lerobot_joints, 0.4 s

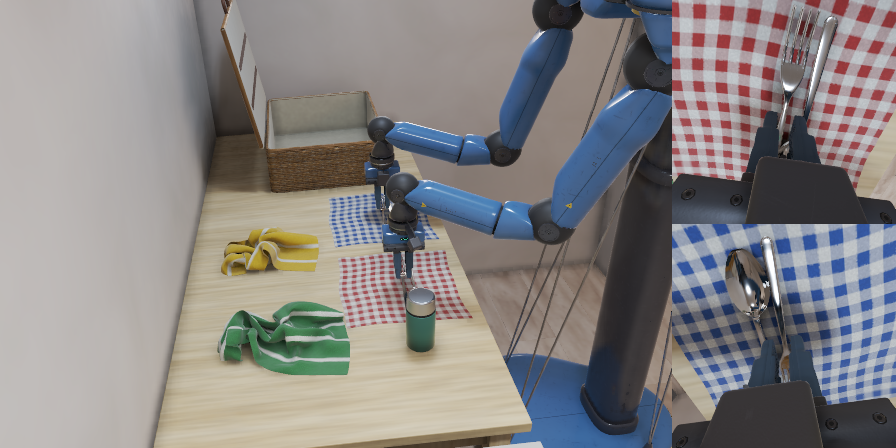R joints 17 10 94 0 -104 -103, 477 -338 47, 1 0 -100, 100 -6 1, 15. L joints -28 16 85 0 -102 -66, 482 0 47, 0 0 -100, -100 7 0, 15. Torso joints 716. Base. Camera 707 1207 926, -5 -85 -52, -99 10 -6
{"right_j1.pos": 17.2, "right_j2.pos": 9.7, "right_j3.pos": 94.5, "right_j4.pos": 0.1, "right_j5.pos": -103.9, "right_j6.pos": -103.5, "right_grip.pos": 16, "left_j1.pos": -28.2, "left_j2.pos": 16.4, "left_j3.pos": 85.2, "left_j4.pos": -0.1, "left_j5.pos": -101.7, "left_j6.pos": -65.6, "left_grip.pos": 16, "t1.pos": 716.0, "forward.pos": 0.0, "left.pos": 0.0, "turn_left.pos": 0.0}

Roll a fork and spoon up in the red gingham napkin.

{"right_j1.pos": 16.6, "right_j2.pos": 9.3, "right_j3.pos": 95.8, "right_j4.pos": 0.1, "right_j5.pos": -104.9, "right_j6.pos": -103.1, "right_grip.pos": 16, "left_j1.pos": -28.1, "left_j2.pos": 15.9, "left_j3.pos": 86.7, "left_j4.pos": 0.0, "left_j5.pos": -102.6, "left_j6.pos": -65.7, "left_grip.pos": 16, "t1.pos": 716.0, "forward.pos": 0.1, "left.pos": 0.1, "turn_left.pos": 0.0}
